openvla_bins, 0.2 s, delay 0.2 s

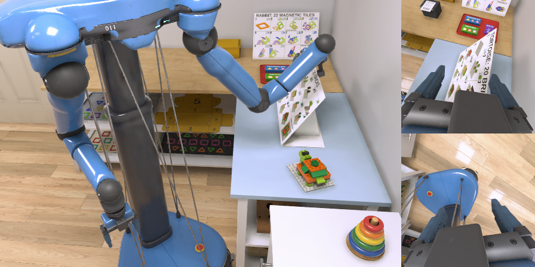R -271 356 1179, 5 80 60, -83 37 -42, 94. L 464 -313 1475, 1 9 100, 100 1 -1, 94. Base. Camera 1756, -5 -80 -60

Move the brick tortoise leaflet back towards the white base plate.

128 128 128 128 128 128 255 123 131 126 132 132 124 255 128 128 128
